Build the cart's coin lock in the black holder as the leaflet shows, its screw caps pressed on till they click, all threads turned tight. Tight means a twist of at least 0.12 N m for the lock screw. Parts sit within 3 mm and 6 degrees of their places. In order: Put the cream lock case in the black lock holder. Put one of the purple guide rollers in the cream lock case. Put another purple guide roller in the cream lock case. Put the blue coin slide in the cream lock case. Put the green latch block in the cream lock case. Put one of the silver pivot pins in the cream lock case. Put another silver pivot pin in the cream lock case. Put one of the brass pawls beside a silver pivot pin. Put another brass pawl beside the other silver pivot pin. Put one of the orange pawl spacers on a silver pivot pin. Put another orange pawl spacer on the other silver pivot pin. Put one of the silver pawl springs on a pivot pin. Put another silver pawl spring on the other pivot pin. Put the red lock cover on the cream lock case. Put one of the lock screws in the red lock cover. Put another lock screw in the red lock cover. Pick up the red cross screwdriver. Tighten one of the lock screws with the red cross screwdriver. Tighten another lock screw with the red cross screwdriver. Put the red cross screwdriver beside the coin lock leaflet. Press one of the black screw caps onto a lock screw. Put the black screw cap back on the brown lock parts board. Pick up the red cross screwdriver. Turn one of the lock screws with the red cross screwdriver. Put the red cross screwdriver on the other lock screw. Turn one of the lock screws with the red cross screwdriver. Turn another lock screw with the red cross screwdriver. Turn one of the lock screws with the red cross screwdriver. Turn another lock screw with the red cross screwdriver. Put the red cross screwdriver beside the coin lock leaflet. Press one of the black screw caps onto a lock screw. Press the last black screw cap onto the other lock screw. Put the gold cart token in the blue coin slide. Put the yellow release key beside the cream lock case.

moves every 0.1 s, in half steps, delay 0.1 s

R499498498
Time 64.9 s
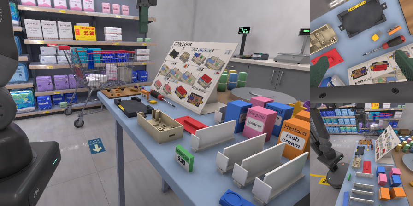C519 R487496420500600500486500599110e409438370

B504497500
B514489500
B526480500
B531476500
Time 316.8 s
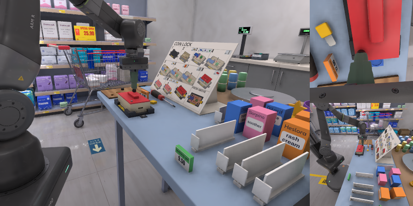C519 R477552436500600500411500454000e425443379

R499506498
R499506498
hold
hold
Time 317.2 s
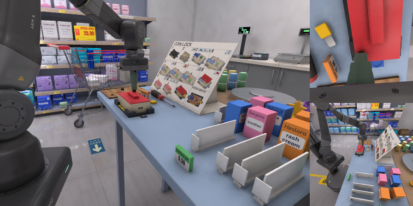C519 R477553436500600500411500454000e425443379

R499512498
R499520498
R499526498
R499530498
R499532498
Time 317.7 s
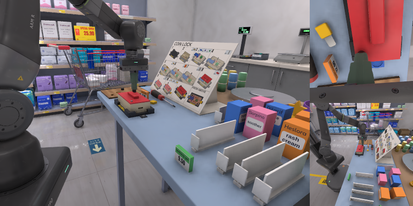C519 R477553436501600501411501454000e425443379

R499530498
R499520498
R499510498
R499502498
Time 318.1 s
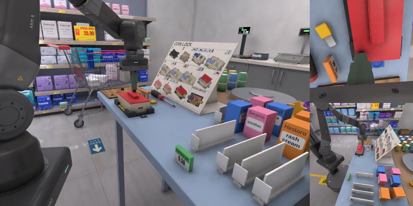C519 R477553436500600500411500454000e425443379

R499498498
R499500498
R499506498
hold
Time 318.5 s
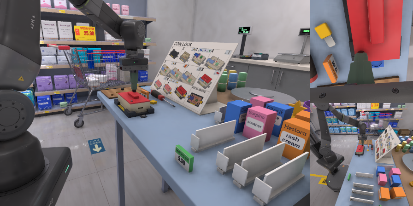C519 R477553436500600500411500454000e425443379

hold
R500514500
R500520500
R501528498
R501534498
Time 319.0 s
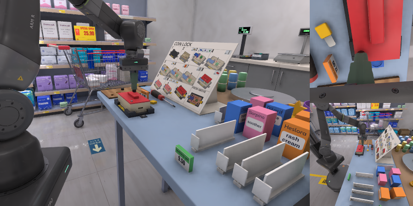C519 R477553436500600500411501454000e425443379

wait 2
R502534499
R504534499
R504534501
R501534504
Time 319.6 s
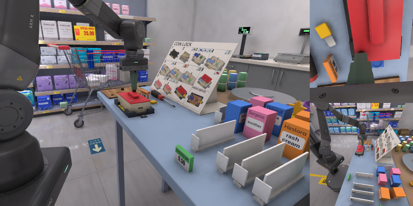C519 R477553436500600501411500454000e425443379

R499534504
R495534503
R496534501
R495534497
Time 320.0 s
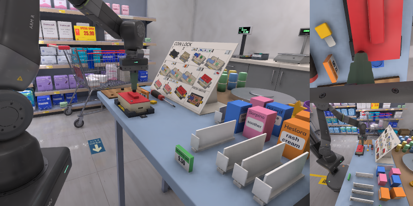C519 R477553436501600500411501454000e425443379

R495534495
R498534493
R502534494
R503534495
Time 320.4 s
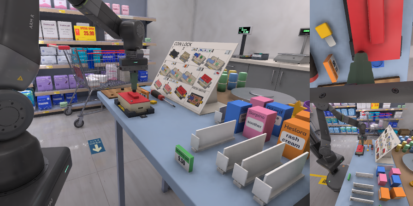C519 R477553436501600501411501454000e425443379

R505534497
R504532499498500501500
R502522501
R498510499
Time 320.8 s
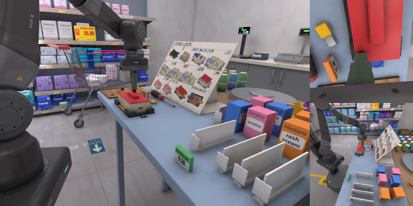C519 R477553436500600501411501453000e425443379

R498504499
R499498498
R501502498
R501506498
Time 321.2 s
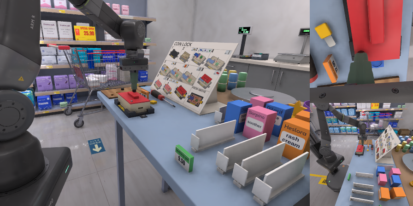C519 R477553436500600500411500454000e425443379

hold
hold
R500514500
R500520500
R501528498
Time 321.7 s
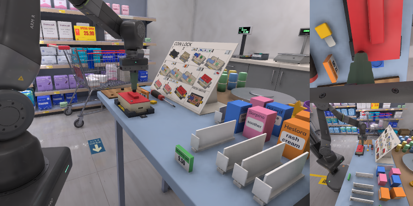C519 R477553436500600500411500454000e425443379

R501534498
R504534499
R506534500
R505534503
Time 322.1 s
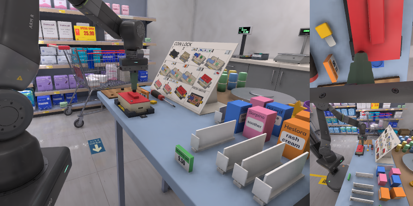C519 R477553436501600501412501453000e425443379

R502534507
R498534506
R495534505
R492534500
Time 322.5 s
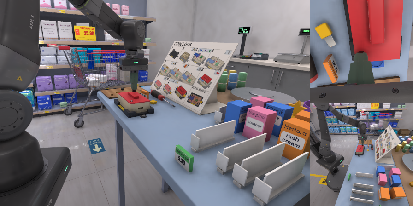C519 R477553436501600500411500454000e425443380

R493534496
R494534492
R498534491
R500534492
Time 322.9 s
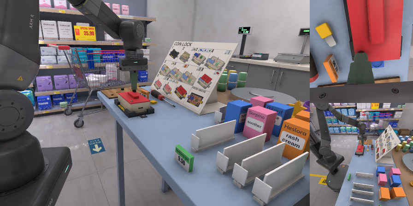C519 R477553436502600501411502454000e424443379

R504534493
R507534498
R506534500
R502534501
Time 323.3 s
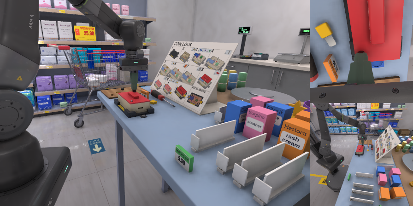C519 R477553436501600501412501453000e425443379

R498536499
hold
R499534498
R499524498
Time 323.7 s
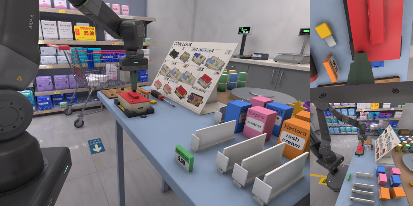C519 R477553436501600501411501453000e425443379

R499512498
R501504498
R501498498
R501502498
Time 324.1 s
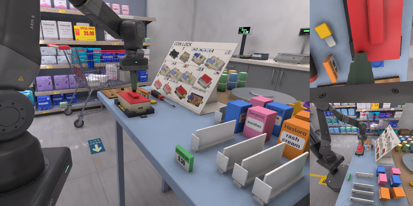C519 R477553436500600500411500454000e425443379

R500506500
R499506498
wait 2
R499514498
R499520498
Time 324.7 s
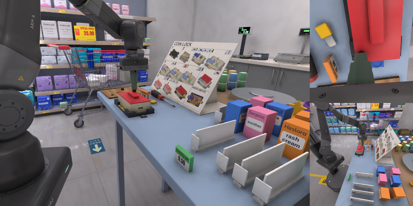C519 R477553436500600500411500454000e425443379

R498526499
R496532499
R496536501
R496540501
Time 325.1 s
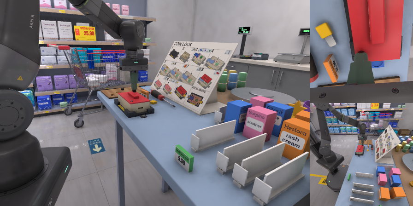C519 R477553436501600501411501454000e425443379

R496542501
R494546500
hold
R503502503500500500510
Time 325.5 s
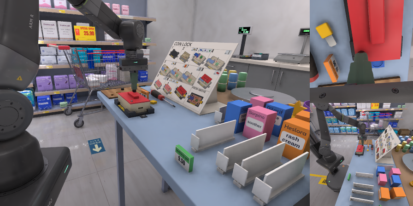C519 R477553436502600501411502454000e425443379

R503502503500500500505
hold
hold
hold
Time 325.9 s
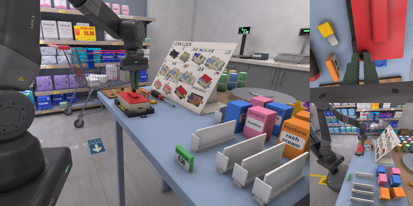C519 R477553436502600501411502454000e424443379

hold
R499500498499498502525
R499498496499496504500
hold
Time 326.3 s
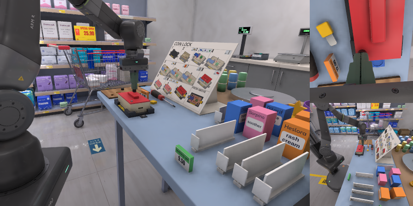C519 R477553436500600500412500452001e425443379

R499498498
hold
hold
hold
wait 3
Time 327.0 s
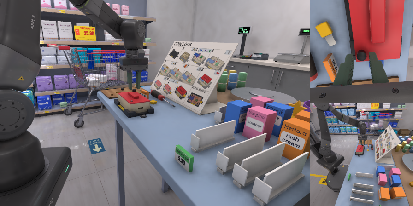C519 R477553436500600500412500452025e425443379

hold
R501500496
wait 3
R499504498
R499510498
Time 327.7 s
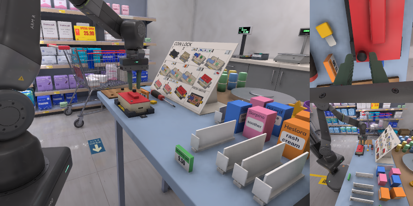C519 R477553436500600500412500452025e425443379

R498514499
R498516499
R499514498
R499508498
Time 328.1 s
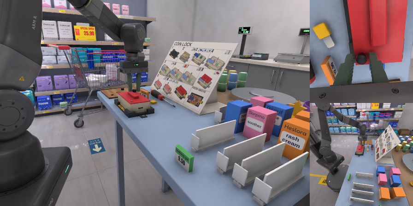C519 R477556436500600500412500452025e426443381

R499504498
hold
hold
R501500496
R501494496
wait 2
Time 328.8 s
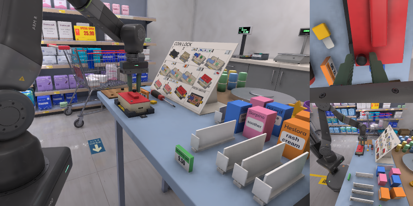C519 R477556436500600500412500452025e426443380

hold
R499498498500500500475
hold
hold
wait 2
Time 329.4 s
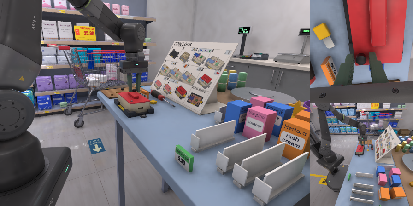C519 R477555436500600500412500452016e425443380

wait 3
R501496498
R501494498
R501492498
R501492498
hold
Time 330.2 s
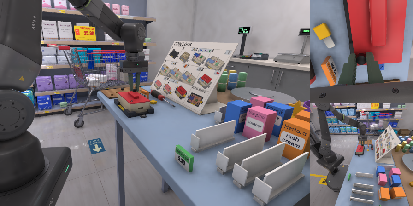C519 R477555435500600500412500452016e425443380

hold
hold
R499496498500488500500
R499498498500474500500
R501498498500466500500
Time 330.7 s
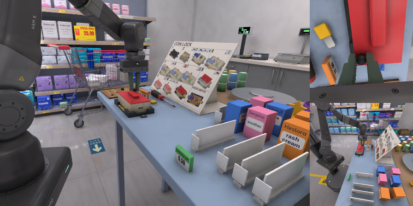C519 R477554435500600500415500447016e425443380

R501498498500466500500
R499498498500468500500
R499498498500470500500
R501498498500480500500
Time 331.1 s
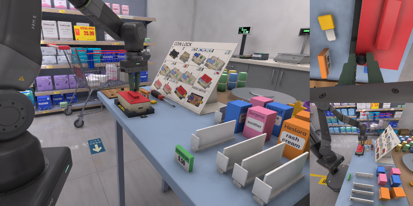C519 R477555435500600500430500428016e425443380

hold
hold
R499496498500514500500
R499494498500526500500
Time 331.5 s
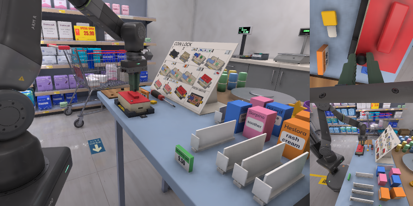C519 R477555435500600500434500425016e425443380

R501494498500532500500
R501494498500534500500
R500494500500534500500
R498494499501532498500
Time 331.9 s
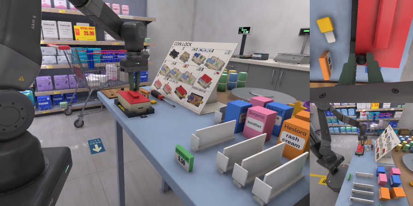C519 R477554435499600500418499442016e425443379

R498496499501520498500
hold
R500496500
hold
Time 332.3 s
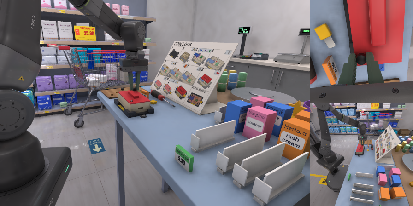C519 R477554435500600499412500453016e425443379

hold
R500500500
R500504500
R500506500
R499504498
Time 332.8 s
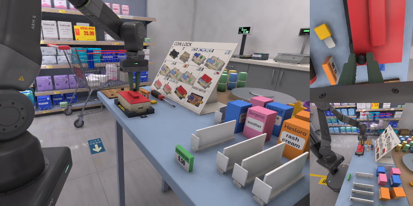C519 R477555435500600499412500453016e425443380

R501504498
R501504498
hold
hold
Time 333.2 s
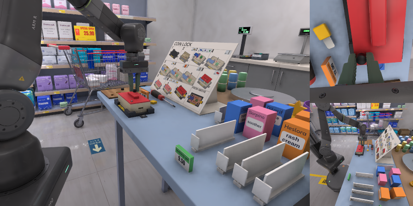C519 R477555436500600499412500452016e426443380

R501500498500500500510
R501500498500500500508
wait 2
R499496498
R499488498
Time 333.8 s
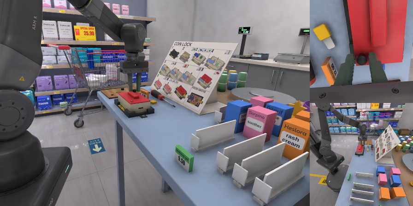C519 R477556436500600499412500453024e426443380

R499484498
R499482498
R499486498
R501492498
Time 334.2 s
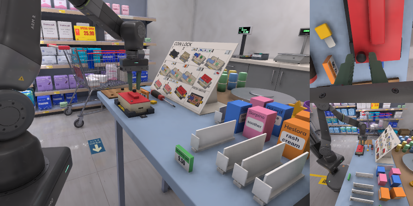C519 R477552435500600499412500452024e425443379

R501496498
hold
hold
R499500498502500501485
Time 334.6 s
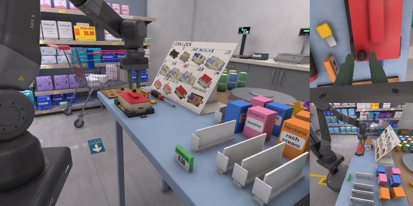C519 R477552435500600499412500452024e425443379

hold
R499498498500500500500
hold
hold
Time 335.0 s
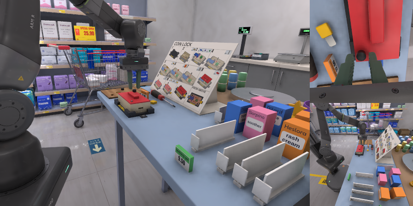C519 R477552435500600500412500452024e425443378

hold
hold
hold
hold
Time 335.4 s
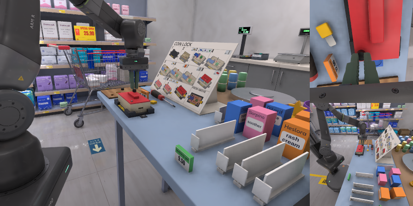C519 R477552435500600500412500452008e425443378

hold
R501500498
R501504498
R501506498
R499506498
R499506498
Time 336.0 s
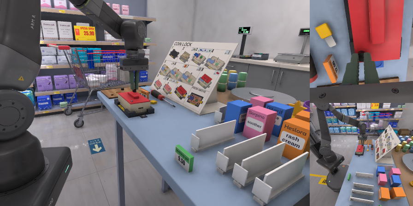C519 R477553435500600500412500452008e425443379

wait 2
R499512498
R499518498
R499524498500508500500
R499530498499516502500
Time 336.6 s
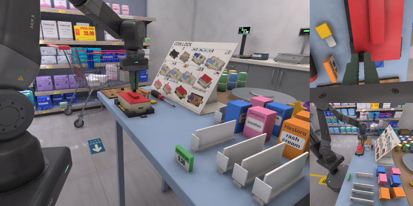C519 R477553435501600500412501453008e425443379

R499532498499526502500
R499534498498536501500
R499534498498552501500
R499534498499566504500
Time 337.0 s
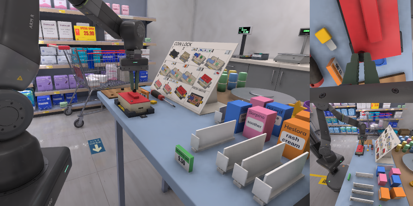C519 R477553435501600501404501473008e425443379

R499534498499572504500
R499534498498572501500
R499534498498572501500
R499534498499574504500
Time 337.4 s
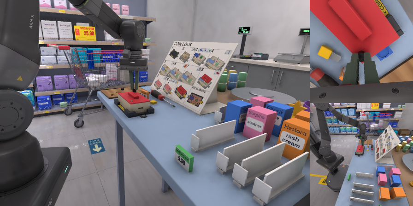C519 R477553435501600501403501523008e425443379

R499534498499574504500
R499534498498572501500
R499534498498568501500
R499532498499560504500
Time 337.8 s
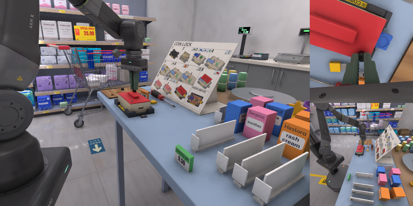C519 R477553435501600501427501568008e425443379

R499524498499546504500
R499514498498532501500
R499506498498518501500
R499498498
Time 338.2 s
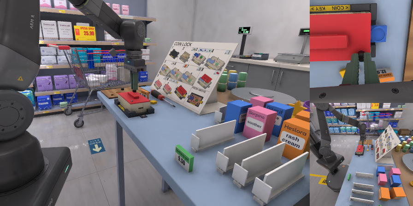C519 R477553435501600500450500587008e425443379

R498500499
R500504500
R501506498
hold
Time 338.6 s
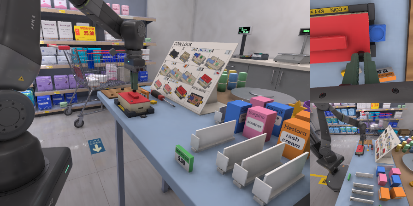C519 R477553435500600500451500587008e425443379

hold
R501500498500502500515
R499496498
R495494497
R491496494
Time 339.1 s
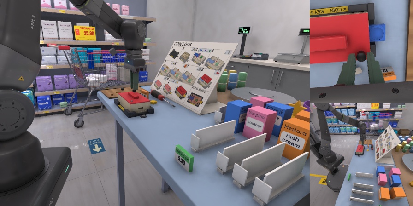C519 R477552435500600500452500588023e424443378

R493498494
hold
hold
R501506498
R501512498
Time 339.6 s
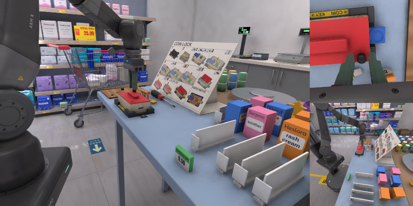C519 R476552435500600500452500588023e424442378

R501516498
R499514498
R499512498
R499508498
